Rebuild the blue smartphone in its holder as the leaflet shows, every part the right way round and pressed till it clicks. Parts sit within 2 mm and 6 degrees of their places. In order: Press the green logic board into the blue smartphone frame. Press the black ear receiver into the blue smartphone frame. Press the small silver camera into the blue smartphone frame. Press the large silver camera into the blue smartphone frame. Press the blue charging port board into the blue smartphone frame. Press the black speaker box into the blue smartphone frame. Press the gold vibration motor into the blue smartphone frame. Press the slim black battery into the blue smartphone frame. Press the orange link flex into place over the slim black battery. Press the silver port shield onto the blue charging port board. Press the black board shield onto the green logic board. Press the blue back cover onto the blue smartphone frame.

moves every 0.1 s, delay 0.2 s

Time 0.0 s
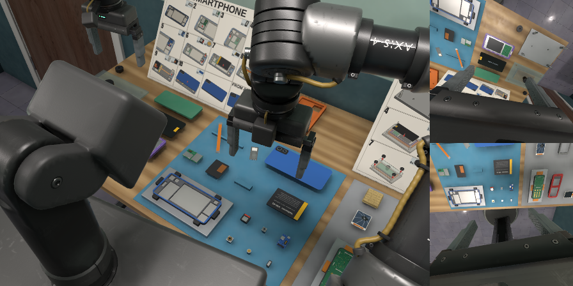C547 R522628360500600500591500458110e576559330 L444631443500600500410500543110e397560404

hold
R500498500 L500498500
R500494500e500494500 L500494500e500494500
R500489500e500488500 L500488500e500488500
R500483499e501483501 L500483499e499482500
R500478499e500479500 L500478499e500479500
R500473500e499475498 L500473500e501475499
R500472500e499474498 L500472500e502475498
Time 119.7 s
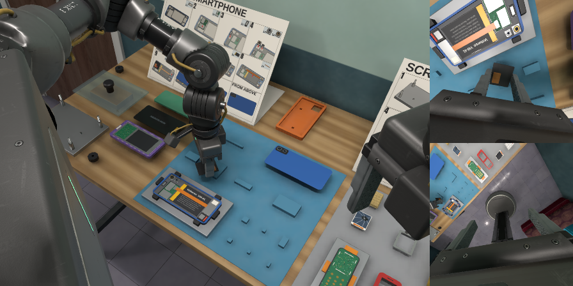C547 R541578290500600500543500410110e563509232 L493688407500600500480500598042e447587430

L483499490500549500500e492497501
L483500491500548500500e490497502
L484500491500548500500e492498501
L484500491500548500500e492498501
L484500490499548500500e490499501
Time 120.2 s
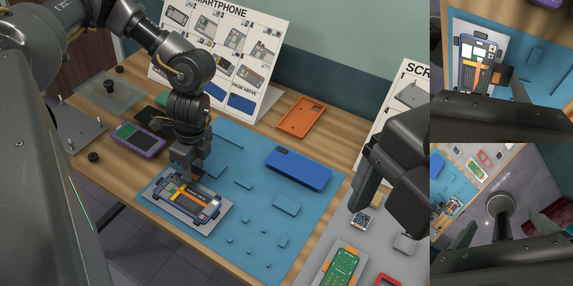C547 R541578290500600500543500410110e564509232 L484688402500600500566500575042e442585431

L483501491500549500500e490499501
L483502491500548500500e492500500
L484502490500548500500e493501500
L484502491500546500500e493500500
L486501492500543500500
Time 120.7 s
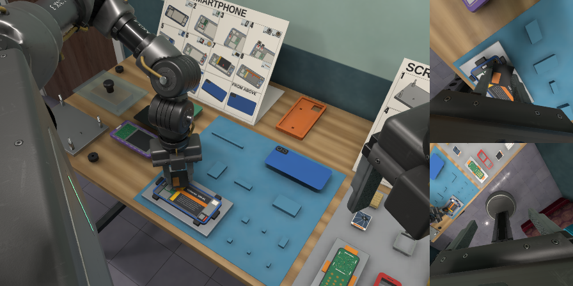C547 R541578290500600500543500410110e564509232 L477688398500600500600500509042e438584431

L489501493500534500500
L492501495500524500500
L495503497500513500500
L498504499
L500503500500501500500
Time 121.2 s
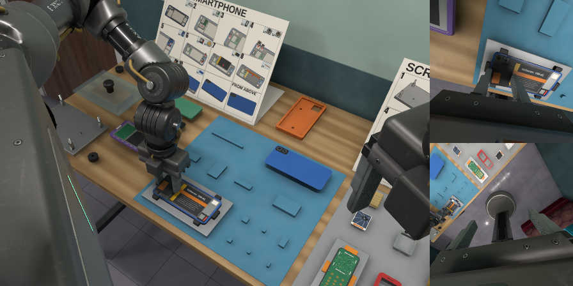C547 R541578290500600500543500410110e564509232 L471689394500600500584500446042e435585431

hold
hold
L500500500
L500501500500501500500
L500502500
hold
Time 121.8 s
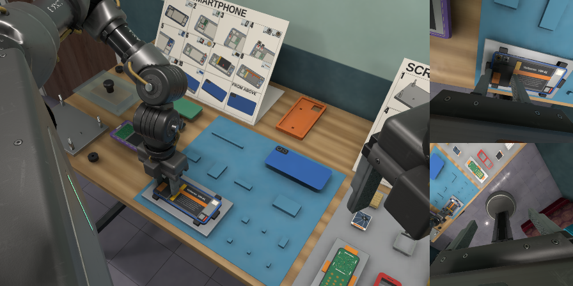C547 R541578290500600500543500410110e564509232 L470690394500600500581500442042e435586431

L500501500
L500501500500500500505
hold
hold
L499501500
hold
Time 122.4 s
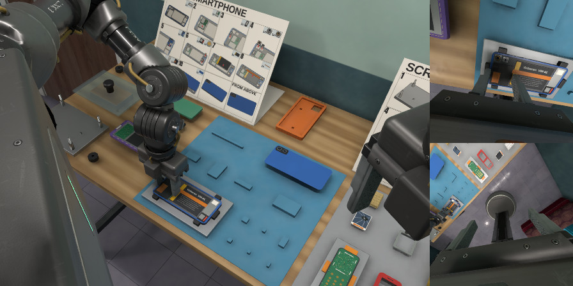C547 R541578290500600500543500410110e564509232 L470690394500600500581500442046e435586431

L499500500
L499498500
L500497500
L501497500
hold
L500499499
hold
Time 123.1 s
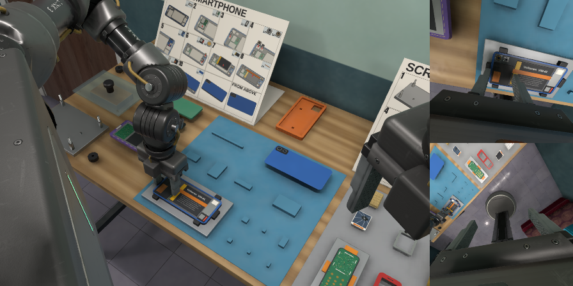C547 R541578290500600500543500410110e564509233 L470690394500600500581500442047e435585431

hold
hold
L500500500500500500468
hold
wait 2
L499501499
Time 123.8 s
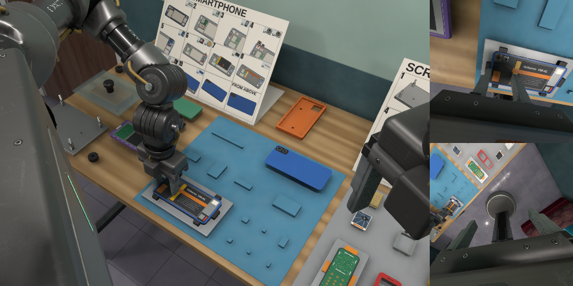C547 R541578290500600500543500410110e564509232 L470690394500600500581500442035e435585431

L499502499
L500503500
L500504500
L500504500
L500504500
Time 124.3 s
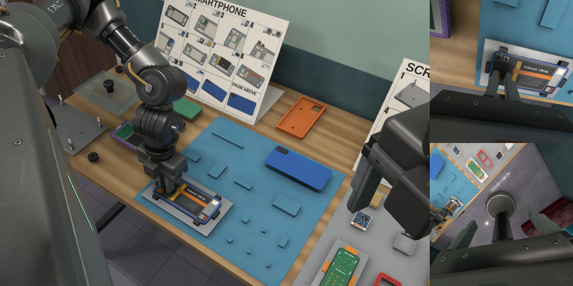C547 R541578290500600500543500410110e564509232 L470690394500600500581500442015e435586431

hold
hold
hold
L500497500
L502492501500499500540
L509491502500494500540
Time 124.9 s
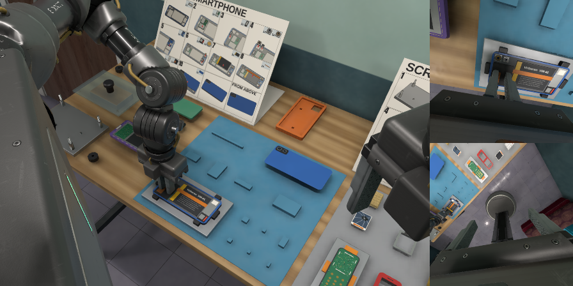C547 R541578290500600500543500410110e564509233 L470691393500600500581500442015e435586431

L519493503500489500540
L535494506500481500540
L549494510500474500540e537496498
L559494512500468500528
L564494513500465500500
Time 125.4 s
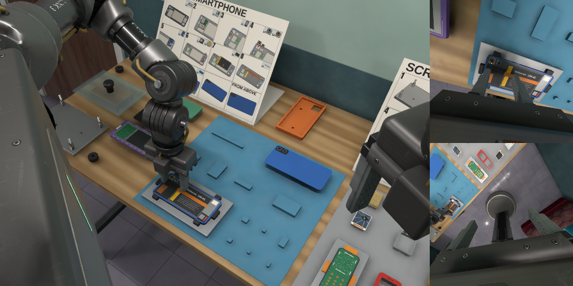C547 R541578290500600500543500410110e563509232 L480687395500600500591500459060e444585431

L565495512500464500500
L565496512500464500500
L565497512500464500500
L566498513501464500500e551502479
L566500513501464500500
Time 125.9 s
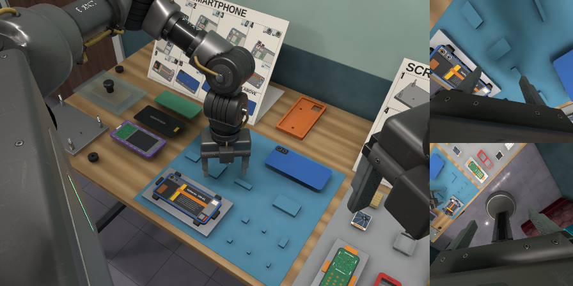C547 R541578290500600500543500410110e563509232 L509685401500600499599500512081e463585427

L566501513501465500500
L559502511500467500500
L551502510501472499500
L536502508501479499500
L522502505501488499500
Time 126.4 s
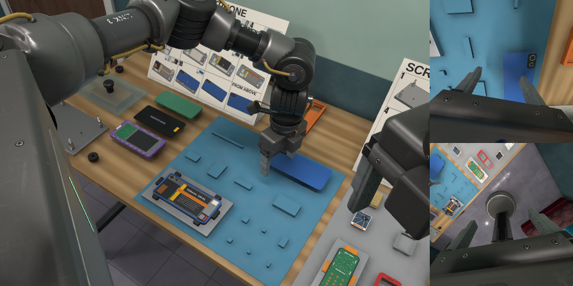C547 R541578290500600500543500410110e563509232 L541685408499600499574501567081e488588414

L510501503501494500500
hold
hold
hold
L500506501
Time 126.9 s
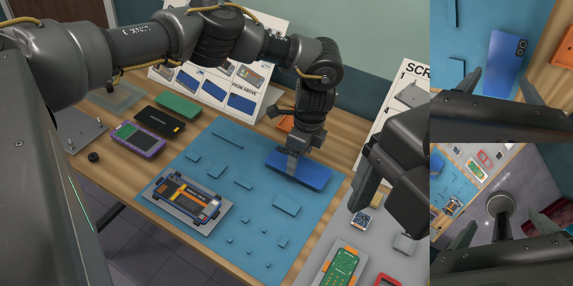C547 R541578290500600500543500410110e563509232 L552686410500600500558500582081e498590405

L501511501500501499500
L500512500
L500509500
L500505500
L500503500
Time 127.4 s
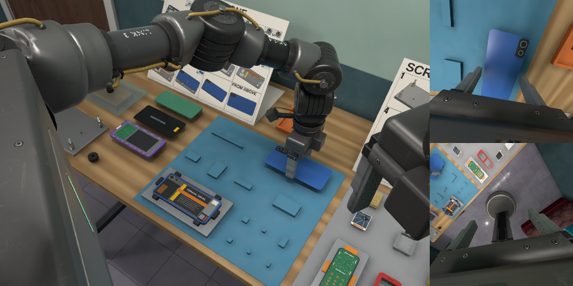C547 R541578290500600500543500410110e563509232 L552689410500600500559500581081e498592404

hold
hold
L500500500500500500497
hold
hold
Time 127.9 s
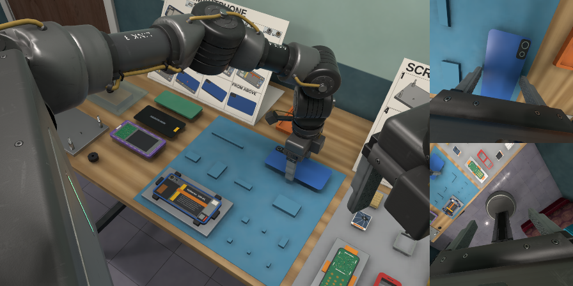C547 R541578290500600500543500410110e563509232 L552691410500600500559500581081e498593403

L500500499500500500497
hold
L500500500500500500497
hold
hold
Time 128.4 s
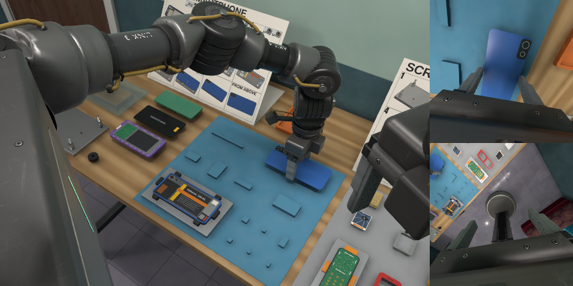C547 R541578290500600500543500410110e563509232 L552691410500600500558500581074e498593403

hold
L500498500
L500495500
L500491500
L500489500
L499489500
L499492500
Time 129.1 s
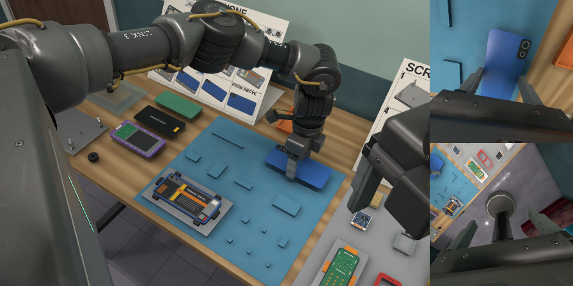C547 R541578290500600500543500410110e563509232 L552689410500600500559500581074e498592404

L500495500
hold
hold
L500500499
hold
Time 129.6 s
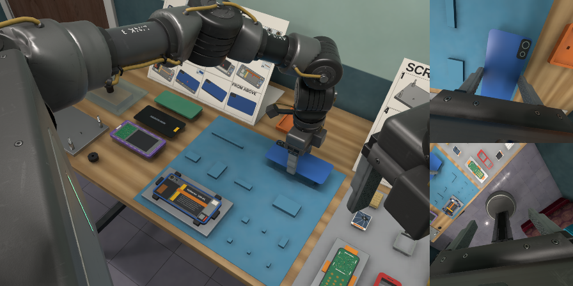C547 R541578290500600500543500410110e563509232 L552686410500600500558500581074e497590405

L496500498
L490499497
L478498494
L464497489e468496527
L450498484e459497531
L441498481e454499530
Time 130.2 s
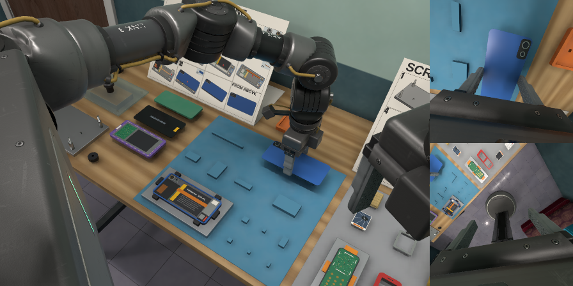C547 R541578290500600500543500410110e563509232 L548685409500600500559499581074e493590409

L435500479499500501500e451502527
L434501479e453502522
L435503479
L434505478
L435506478
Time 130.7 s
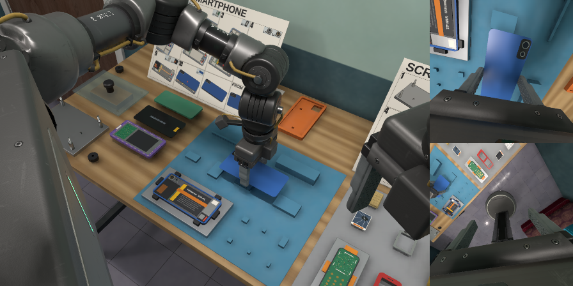C547 R541578290500600500543500410110e563509232 L520685400500600500558500581074e471590423

L439507480
L447508483
L460507487
L476505492e487501502
L488505496
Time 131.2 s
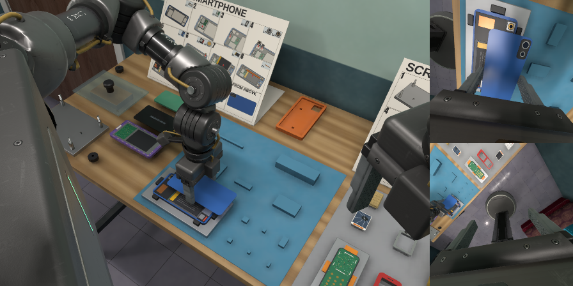C547 R541578290500600500543500410110e564509232 L489688389500600500558500581074e450593428

L497504499
hold
hold
hold
L500500500500499500500
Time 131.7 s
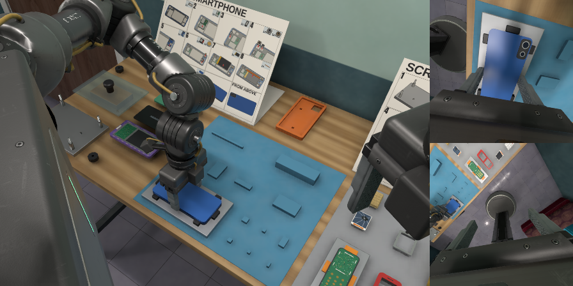C547 R541578290500600500543500410110e563509232 L482690387500600500559500581074e446594429

L501501500
L500502500
hold
L500501500
L500501500500500500505
hold
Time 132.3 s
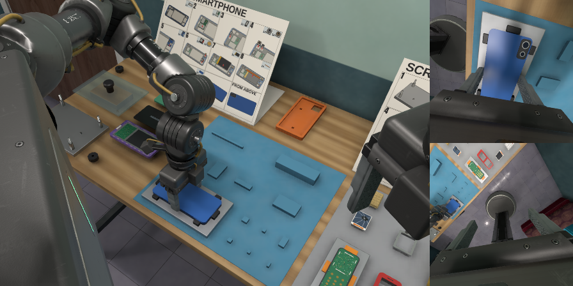C547 R541578290500600500543500410110e563509232 L482691387500600500558500582074e446594428

hold
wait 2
L500497500
L500495500
L500494500
L500495500
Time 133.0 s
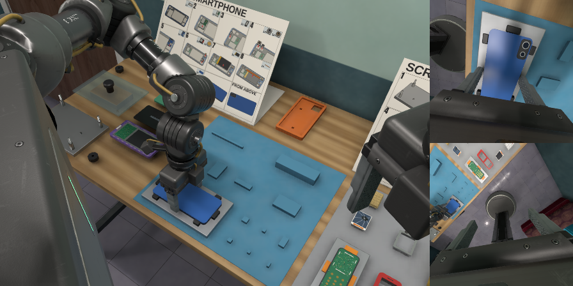C547 R541578290500600500543500410110e563509232 L482691387500600500558501582079e446594428

hold
hold
hold
L500500500500500500460
L500500499500500500460
L500500499500500500460
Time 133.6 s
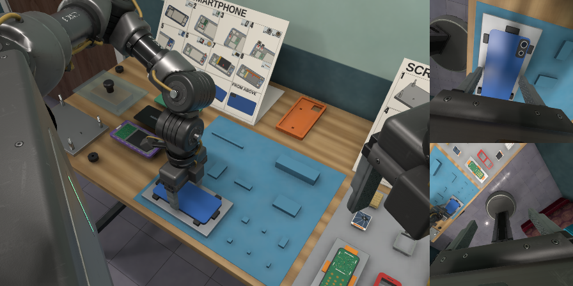C547 R541578290500600500543500410110e563509232 L482689387500600500558500582079e446593429

L500500499500500500470
L499502500
L499503500
L500504500
L501504500
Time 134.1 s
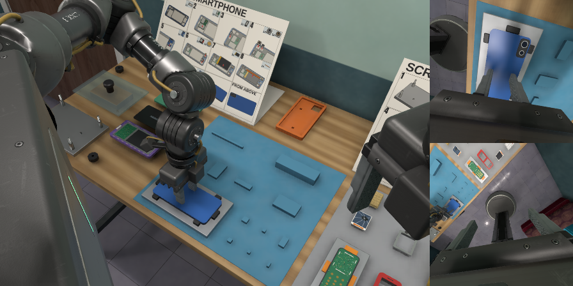C547 R541578290500600500543500410110e563509232 L482689387500600500558500582036e446593429

hold
L501501500
L500500501
hold
L499500500
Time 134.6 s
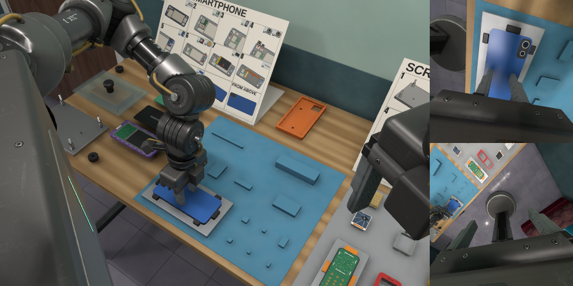C547 R541578290500600500543500410110e563509232 L483691387500600500558500582036e446594428

L498500499
L499500498
hold
L501502499
L501503501
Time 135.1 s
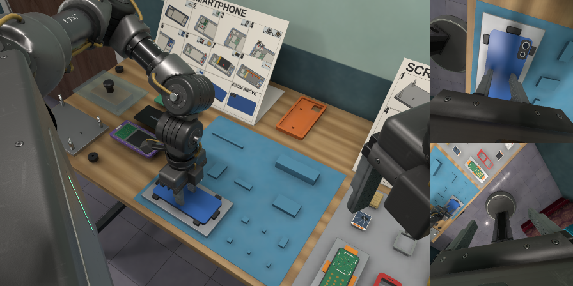C547 R541578290500600500543500410110e563509232 L482691387500600500558500582036e446594428

L501505501
L501507501
hold
hold
L501505501
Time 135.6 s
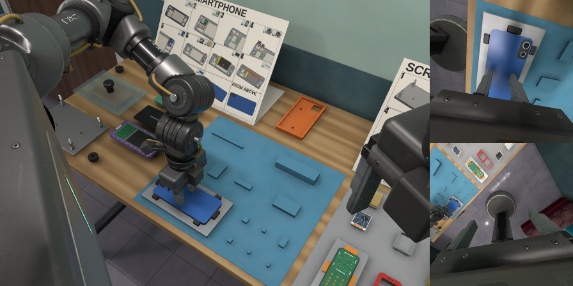C547 R541578290500600500543500410110e563509232 L482691387500600500558500582036e446594428

L500503501
L500502501
L501501501
hold
hold
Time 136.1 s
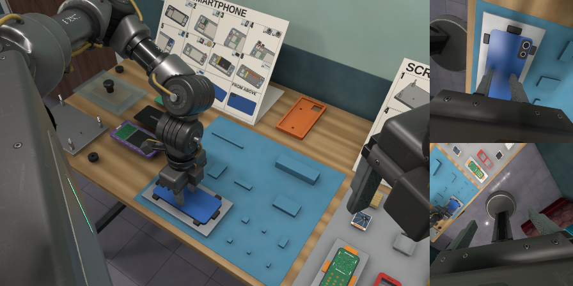C547 R541578290500600500543500410110e563509232 L482691387500600500558500582036e446594428

L500496500
L500490500500500500540
L500479500500500500540
L499468498500500500540
L497457495500500500540e505470506
L495452492500500500540e510460506
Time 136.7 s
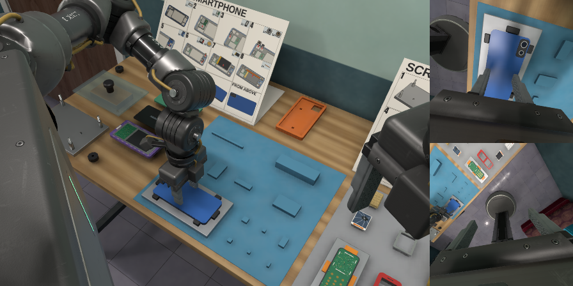C547 R541578290500600500543500410110e563509232 L482687387500600500558501582054e446592429

L493455491500500500527e513457503
L493461490e512461502
L494472492e510472499
L496482495e507481498
L497493497500500501500
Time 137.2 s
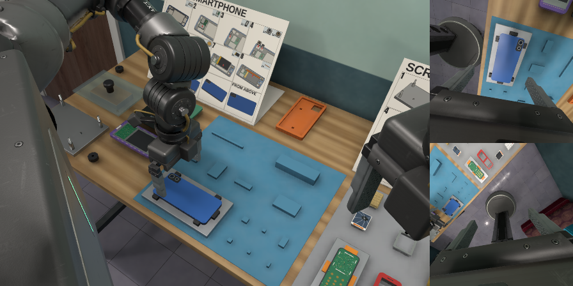C547 R541578290500600500543500410110e563509232 L480665384501600500558500582110e449574431

L499497499
hold
hold
hold
hold
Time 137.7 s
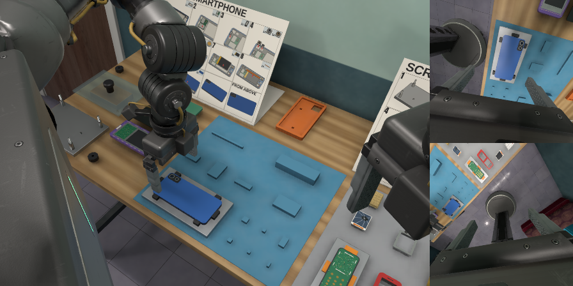C547 R541578290500600500543500410110e563509232 L479660382500600500558500582110e451569431

hold
hold
hold
hold
hold
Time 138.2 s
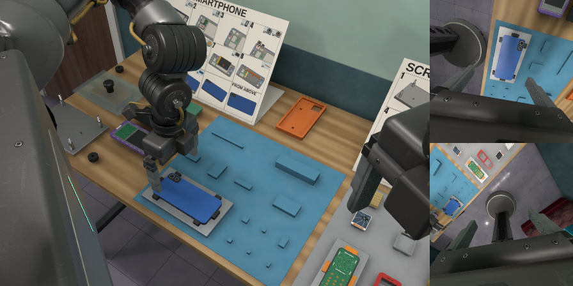C547 R541578290500600500543500410110e563509232 L479660382500600500558500582110e451569431

hold
hold
hold
hold
hold
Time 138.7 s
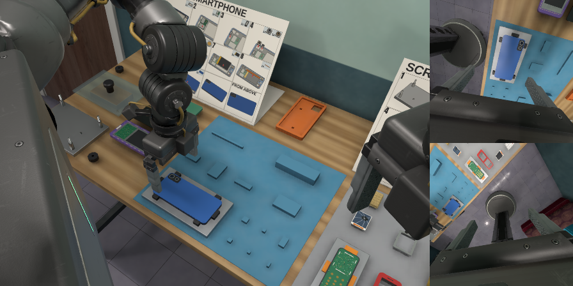C547 R541578290500600500543500410110e563509232 L479660382500600500558500582110e451569431

done
